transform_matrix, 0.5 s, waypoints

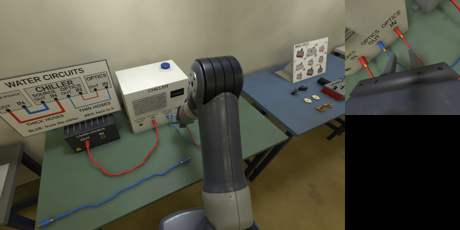R 613 31 105, 58 -4 -81, -8 -100 -1, 35. Base. Camera 21 145 772, 69 -8 -72, -11 -99 0
matrix: 0.808 -0.084 0.583 0.613 -0.073 -0.996 -0.043 0.031 0.585 -0.008 -0.811 0.105; gripper: 0.035
base: 0.000 0.000 0.000

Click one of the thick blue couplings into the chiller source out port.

matrix: 0.641 -0.608 0.469 0.515 -0.424 -0.790 -0.443 0.057 0.640 0.085 -0.764 0.093
